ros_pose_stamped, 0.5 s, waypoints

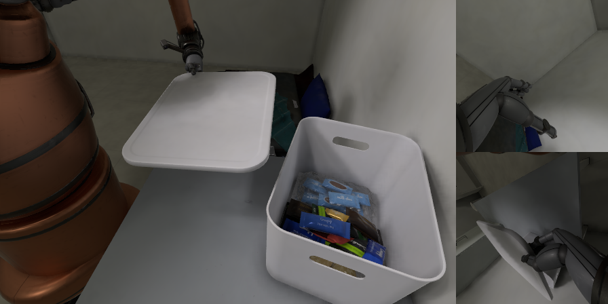R 233 -441 277, -85 -37 36, -34 -14 -93, 0, tips 13 33 104, 20 44 105, 5 44 104, -9 36 47. L 509 28 438, 17 -97 17, -98 -17 6, 81, tips 13 10 103, 18 -89 104, 3 -89 105, -11 -90 102. Camera -418 -660 585, 74 14 -66, 18 -98 -1
right_pose: {position: {x: 0.2331, y: -0.4406, z: 0.2773}, orientation: {x: -0.306, y: -0.474, z: 0.689, w: 0.455}}
right_gripper: {position: 0.0000}
right_thumb: {thumb_x: 0.0134, thumb_y: 0.0325, thumb_z: 0.1038}
right_index: {index_x: 0.0196, index_y: 0.0441, index_z: 0.1049}
right_middle: {middle_x: 0.0046, middle_y: 0.0437, middle_z: 0.1043}
right_ring: {ring_x: -0.0087, ring_y: 0.0364, ring_z: 0.0466}
left_pose: {position: {x: 0.5087, y: 0.0280, z: 0.4375}, orientation: {x: 0.505, y: -0.398, z: 0.572, w: 0.509}}
left_gripper: {position: 0.0806}
left_thumb: {thumb_x: 0.0126, thumb_y: 0.0103, thumb_z: 0.1033}
left_index: {index_x: 0.0178, index_y: -0.0890, index_z: 0.1043}
left_middle: {middle_x: 0.0033, middle_y: -0.0895, middle_z: 0.1053}
left_ring: {ring_x: -0.0106, ring_y: -0.0901, ring_z: 0.1021}

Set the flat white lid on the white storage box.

right_pose: {position: {x: 0.1724, y: -0.6345, z: 0.2628}, orientation: {x: -0.279, y: -0.481, z: 0.685, w: 0.470}}
right_thumb: {thumb_x: 0.0155, thumb_y: 0.0635, thumb_z: 0.0868}
right_index: {index_x: 0.0175, index_y: 0.0351, index_z: 0.1009}
right_middle: {middle_x: 0.0039, middle_y: 0.0286, middle_z: 0.0952}
right_ring: {ring_x: -0.0087, ring_y: 0.0358, ring_z: 0.0471}
left_pose: {position: {x: 0.5086, y: 0.0281, z: 0.4376}, orientation: {x: 0.505, y: -0.398, z: 0.572, w: 0.509}}
